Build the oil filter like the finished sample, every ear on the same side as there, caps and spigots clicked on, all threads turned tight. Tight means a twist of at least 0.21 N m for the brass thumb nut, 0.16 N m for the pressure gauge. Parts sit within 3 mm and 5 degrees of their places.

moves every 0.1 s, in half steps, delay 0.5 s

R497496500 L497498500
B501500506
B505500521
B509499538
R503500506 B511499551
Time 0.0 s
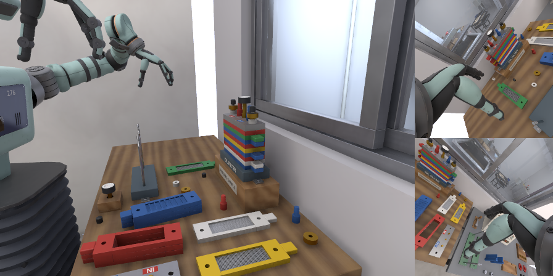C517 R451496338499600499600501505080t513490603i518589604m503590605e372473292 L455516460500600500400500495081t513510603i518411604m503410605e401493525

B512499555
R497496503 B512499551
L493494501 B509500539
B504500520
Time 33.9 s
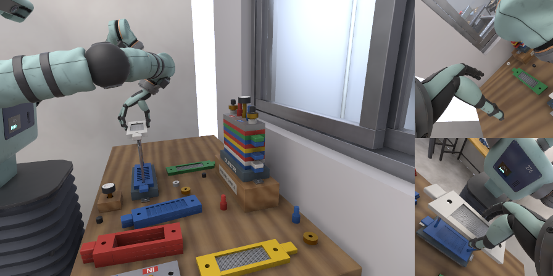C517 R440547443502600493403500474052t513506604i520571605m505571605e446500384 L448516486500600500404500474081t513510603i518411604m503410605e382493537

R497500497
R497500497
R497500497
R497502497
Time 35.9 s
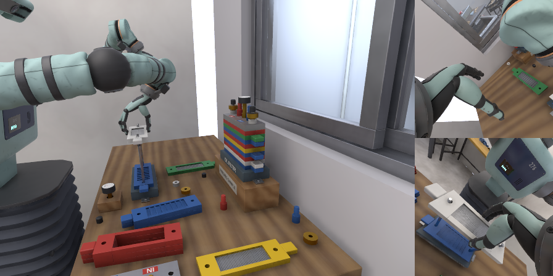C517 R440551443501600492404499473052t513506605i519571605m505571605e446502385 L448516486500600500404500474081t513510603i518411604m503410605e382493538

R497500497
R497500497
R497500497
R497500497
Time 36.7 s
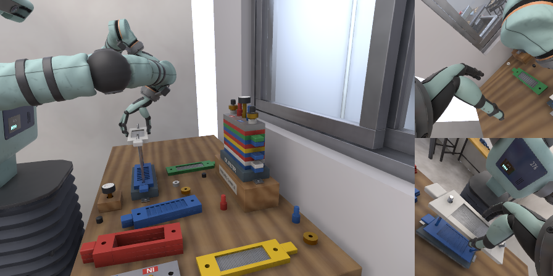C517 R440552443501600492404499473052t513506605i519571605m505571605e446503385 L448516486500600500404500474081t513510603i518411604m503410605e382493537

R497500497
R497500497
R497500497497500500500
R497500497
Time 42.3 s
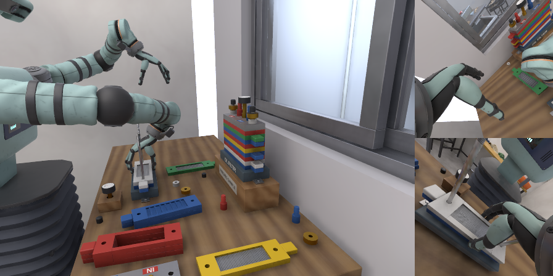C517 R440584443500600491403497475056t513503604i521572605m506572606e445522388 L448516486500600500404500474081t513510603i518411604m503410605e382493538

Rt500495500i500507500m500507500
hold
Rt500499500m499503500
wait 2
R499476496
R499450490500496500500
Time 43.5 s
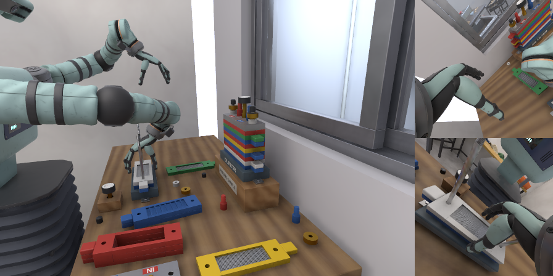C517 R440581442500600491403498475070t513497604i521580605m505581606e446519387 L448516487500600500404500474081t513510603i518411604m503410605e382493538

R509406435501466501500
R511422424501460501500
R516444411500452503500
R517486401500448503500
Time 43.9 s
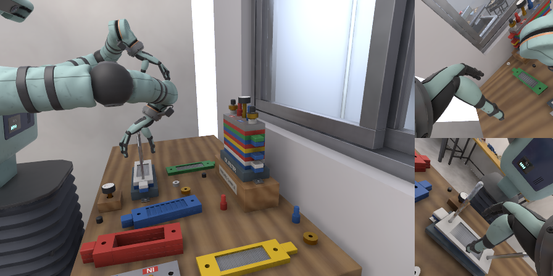C517 R442562433502600492409498459070t513497604i520580605m505581606e448502378 L448516486500600500404500474081t513510603i518411604m503410605e382493538

R517526398500448503500
R518548400500446503500
R518554400501446501500
R517556401501448501500
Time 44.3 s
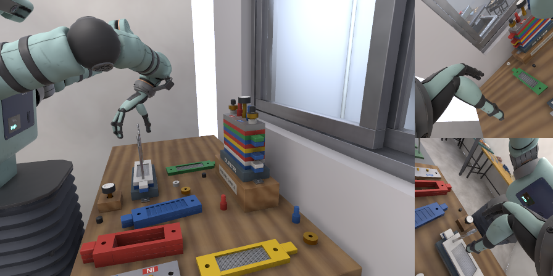C517 R445544418503600495424499435070t513497604i520580605m505581606e445485367 L448516487500600500404500474081t513510603i518411604m503410605e382493538

R517556401500448503500e490514434
R517556401500448503500
R517558404500448503500
R516560408499450501500
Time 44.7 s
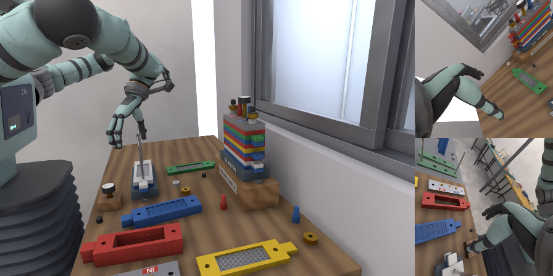C517 R449550397503600498455499411070t513497604i520580605m505581606e443482351 L448516486500600500404500474081t513510603i518411604m503410605e382493538

R514560418499456501500
R510552442500470500500
R506542469500484500500
R500522489
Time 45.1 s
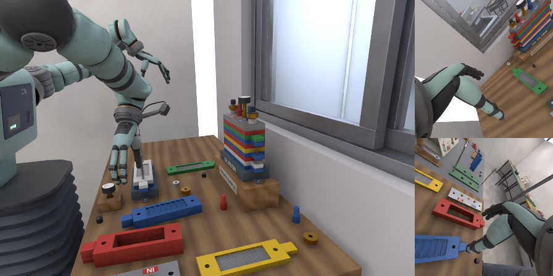C517 R453563376501600500492500400070t513497604i520580605m505581606e440484335 L448516486500600500404500474081t513510603i518411604m503410605e382493538

hold
R497498500
hold
R499498499500498500500
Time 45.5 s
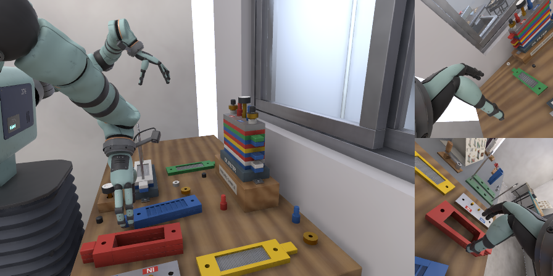C517 R456575361500600500520500402070t513497604i520580605m505581606e437488327 L448516486500600500404500474081t513510603i518411604m503410605e382493538

hold
hold
R497496500
R497498500
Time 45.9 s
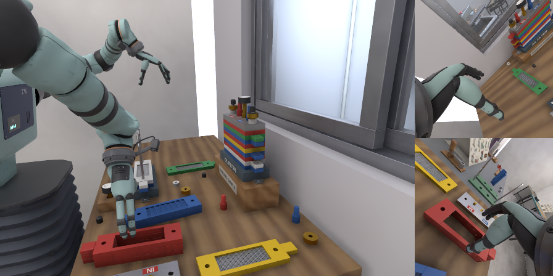C517 R456577360500600500521500402070t513497604i520580605m505581606e437489327 L448516486500600500404500474081t513510603i518411604m503410605e382493537

R499512501
R499528501
R499532499
R499530499
R497528500
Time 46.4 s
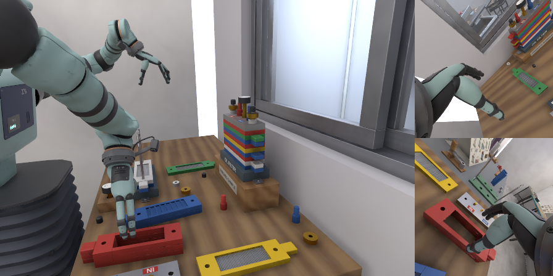C517 R456577360500600500522500402070t513497604i520580605m505581606e437489326 L448516486500600500404500474081t513510603i518411604m503410605e382493537

R497524500
R497512500
hold
hold
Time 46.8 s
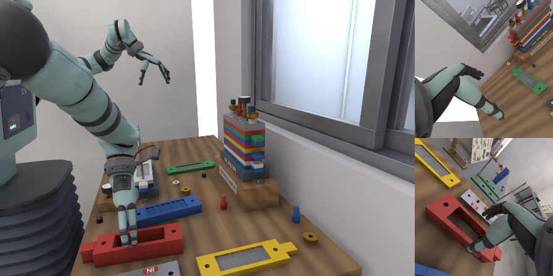C517 R457584360499600500522500402070t513497604i520580605m505581606e440493328 L448516486500600500404500474081t513510603i518411604m503410605e382493537

hold
hold
hold
hold
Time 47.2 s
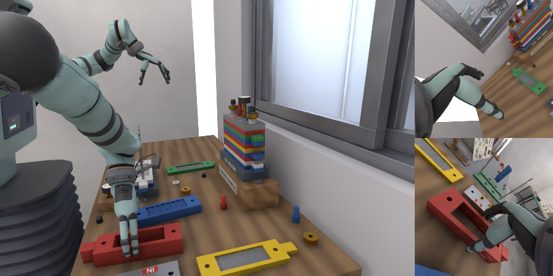C517 R456588360500600500522500402070t513497604i520580605m505581606e441496329 L448516486500600500404500474081t513510603i518411604m503410605e382493537

R500498500
hold
R499496501
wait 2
R499498499t500504500i500497500m500498499
R499500499t500509500i500491500m500493499
Rt500503500i500499500m501500500
Rt501515500i500493500m500493500
Rt500502500i500498500m500497500
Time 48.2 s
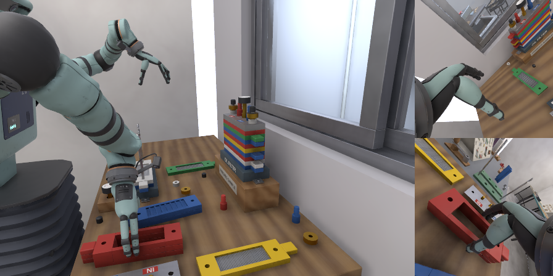C517 R457588361500600500522500402070t513497604i520580605m505581606e441496329 L448516486500600500404500474081t513510603i518411604m503410605e382493537

Rt500499500i500496500m500495500
Rt500512499i500494500m500494499
Rt502536492i499484499m500485497
R497494500t505552480i498475496m499476493
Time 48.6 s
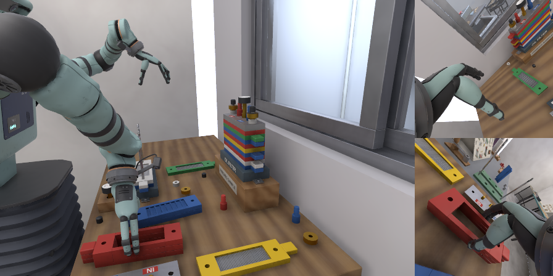C517 R457588360500600500522500402058t513505605i520575605m506577605e441496329 L448516486500600500404500474081t513510603i518411604m503410605e382493537

R499488501t505548482
R499472501t504541487i499479497m499480495
R497454506500504500500t503533491i499483498m500484497
R493428521499512499500t502526495i500487499m500488498
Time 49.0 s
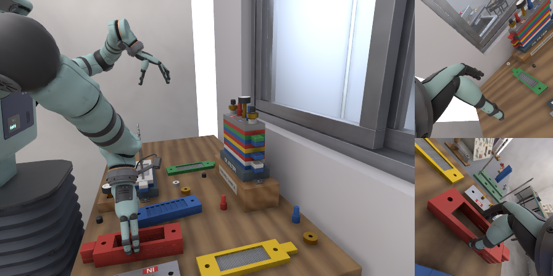C517 R457588360500600500522500402052t513508604i520573605m506573605e441496329 L448516486500600500404500474081t513510603i518411604m503410605e382493537

R489410542499522499500t501517498i500491500m500492499
R486408562500532500500t500511499i500495500m500495500
R484414575500540500500t500508500i500496500m500497500
R482418581500544500500t500506500i500498500m500498500
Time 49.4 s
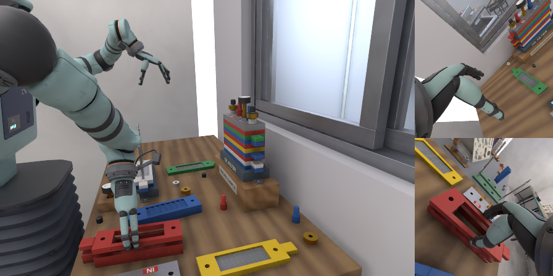C517 R457583361500600500521500402051t513509605i520573605m505573605e440493329 L448516486500600500404500474081t513510603i518411604m503410605e382493537

R482420583501544501500t500507500i500497500m500497500
R483420582501544501500t501515498i499493500m500493499
R480420582500544500500t502528495i499487500m500487498
R479426586500546500500t503538490i499480498m499481496
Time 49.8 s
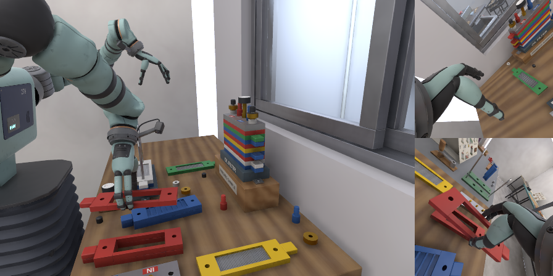C517 R454564373501600500498500400053t513507605i520574605m505574605e440484336 L448516486500600500404500474081t513510603i518411604m503410605e382493537

R480438593501550501500t503535491i499482498m499482496
R479458600501554501500t502533492i499481498
R477478607500558500500t502528495i499485499m500486498
R477492610500560500500t501521497i499488500m500489499
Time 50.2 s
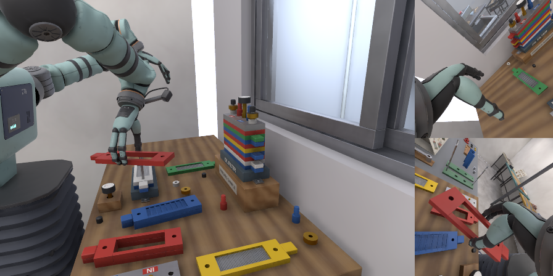C517 R451547391501600500466500406052t513508605i520574605m506574605e441478348 L448516486500600500404500474081t513510603i518411604m503410605e382493537

R476500612503560500500t501516498i499491500m500492499
R474506607503558500500t501512499i499493500m500494499
R477510599503554500500t500509500i500495500m500495500
R484518572501540499500t500511499i500494500m500494499
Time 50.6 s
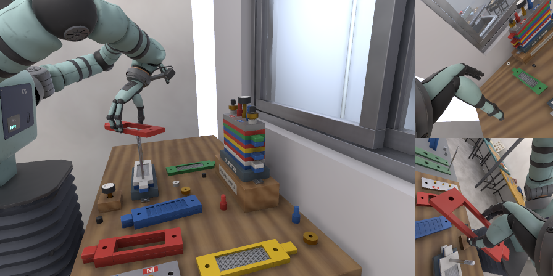C517 R446538413500600499432499427052t513508605i520573605m505573605e444480364 L448516486500600500404500474081t513510603i518411604m503410605e382493537

R489522542501526499500t501518498i500491500m500491499
R494516517t502530494i499485499m500485497e504532510
R497506503503504500500t503540488i498479497m499480495e503518503
Rt503538489i498480497
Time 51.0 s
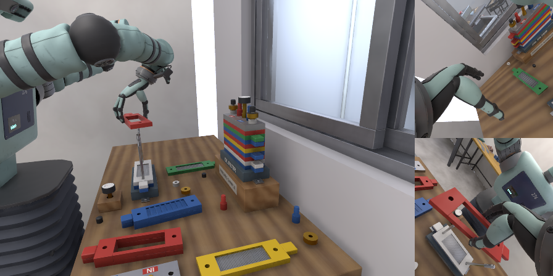C517 R441539437500600499407499462053t513507605i520573606m505573605e446491379 L448516486500600500404500474081t513510603i518411604m503410605e382493537

R499496496t503534491i499482498m499482496
Rt502528494i499485499m500486498
Rt501521497i500489500m500490499
Rt500516498i500492500m500492499
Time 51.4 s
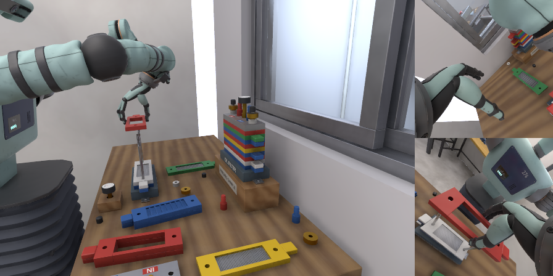C517 R440542443500600499404500473051t513508605i520573606m505573605e446497382 L448516486500600500404500474081t513510603i518411604m503410605e382493537

Rt500512499i500493500m500494499
Rt500509500i500495500m500495500
Rt500508500m500496500
Rt500514499i500493500m500493499
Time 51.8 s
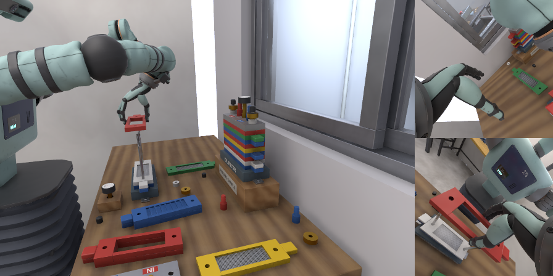C517 R440542443500600500404500474052t513508605i519573605m505573605e446497382 L448516487500600500404500474081t513510603i518411604m503410605e382493538

Rt501524496i499488499m500488498
Rt503537491i499481498m500482496
R496498496t503540488i498480497m500480495
Rt503536491i499482498m500482496
Rt502531493i499484498m499485497
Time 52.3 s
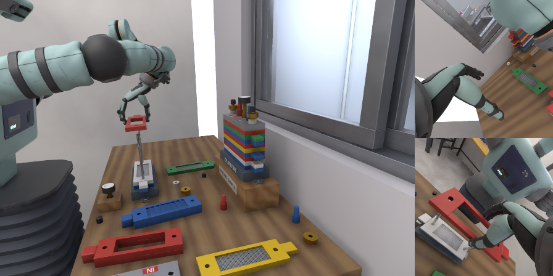C517 R440542443500600500404500473054t513507605i520573606m505573606e446497382 L448516486500600500404500474081t513510603i518411604m503410605e382493538

Rt501524496i499488499m499488498
Rt501517498i499491500m499492499
R499498496t501511499i499494500m500494499
R500504497t501509499i500495500m500496499
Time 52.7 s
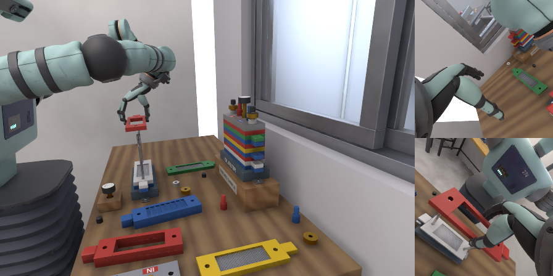C517 R440542443500600500404500473051t513509605i520573605m506573605e446497381 L448516486500600500404500474081t513510603i518411604m503410605e382493538

R500508497501500501500t500507500i500496500m500496500
R499506496t500513499i500494500m500494499
R497504497t501522497i499489499m500490498
R497506497t502532493i499484499m500484497
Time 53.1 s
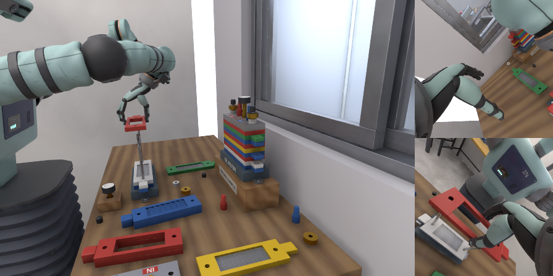C517 R440542443500600500404500473052t513508605i520573605m505573605e446497381 L448516486500600500404500474081t513510603i518411604m503410605e382493538

R497506497t503535492i499483499m500483497
R497506497t502532493i499484499m500485497
R499506499t502528495i499486499m499486498
R499510499t501523496i499489499m499489498
